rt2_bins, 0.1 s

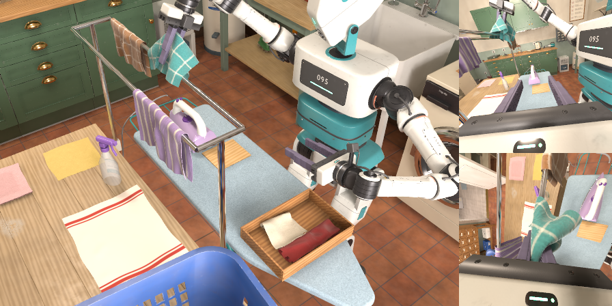R 579 -285 1350, 46 -4 -89, -88 7 -47, 16. L 417 150 1182, -8 -98 -17, -100 8 -3, 69. Base. Camera 1276 843 2102, -49 -58 -66, -76 65 -1

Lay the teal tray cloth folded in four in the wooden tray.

0 126 128 132 128 127 128 228 128 128 128 128 128 128 118 128 128 128
